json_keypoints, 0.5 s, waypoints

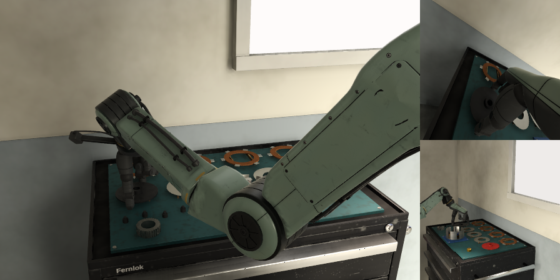R 704 217 18, 0 0 -100, 88 -47 1, 63, tips 19 -1 150, 20 111 152, 8 52 80, -13 49 71. Base. Camera -142 362 476, 87 -34 -37, -37 -93 0
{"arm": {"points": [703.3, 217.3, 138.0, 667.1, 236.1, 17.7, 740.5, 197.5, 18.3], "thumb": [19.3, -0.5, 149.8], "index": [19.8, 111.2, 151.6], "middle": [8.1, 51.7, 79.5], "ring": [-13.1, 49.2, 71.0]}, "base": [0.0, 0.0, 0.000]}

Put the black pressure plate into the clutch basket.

{"arm": {"points": [699.4, 212.2, 151.9, 670.8, 227.6, 31.5, 730.9, 195.9, 32.4], "thumb": [20.2, 8.8, 150.9], "index": [20.3, 103.6, 152.5], "middle": [8.1, 53.2, 76.4], "ring": [-14.2, 50.9, 67.0]}}
